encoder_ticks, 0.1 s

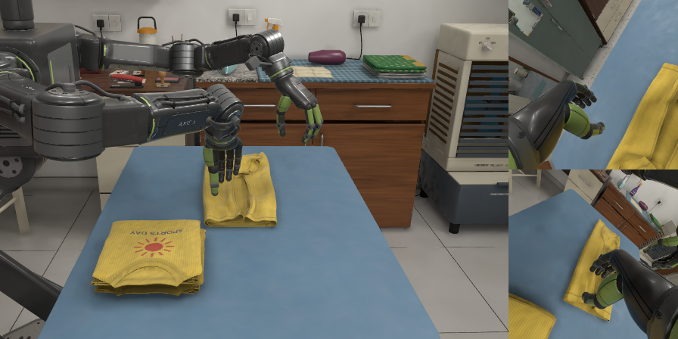R joints 93 53 -99 104 118 -55 -48, 435 -139 84, -1 2 -100, 2 100 2, 46, tips 15 16 124, 21 77 125, 4 78 126, -12 77 121, -28 79 109. L joints 81 17 -67 69 65 -74 17, 621 39 133, -7 3 -100, -86 51 8, 45, tips 15 -17 125, 21 -77 125, 4 -77 125, -12 -78 122, -28 -79 110. Torso joints 323. Base. Camera 465 -1140 517, 5 93 -37, 100 -4 2
3109,2650,926,3230,3391,1418,1504,46,15,16,124,21,77,125,4,78,126,-12,77,121,-28,79,109,2974,2246,1286,2832,2793,1203,2247,45,15,-17,125,21,-77,125,4,-77,125,-12,-78,122,-28,-79,110,323,0,0,2048

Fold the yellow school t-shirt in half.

3102,2650,925,3229,3387,1423,1501,46,15,16,124,21,78,125,4,78,125,-12,78,121,-28,80,109,2956,2232,1292,2856,2809,1227,2187,45,15,-17,125,21,-77,125,4,-77,125,-12,-78,122,-28,-80,110,323,0,0,2048
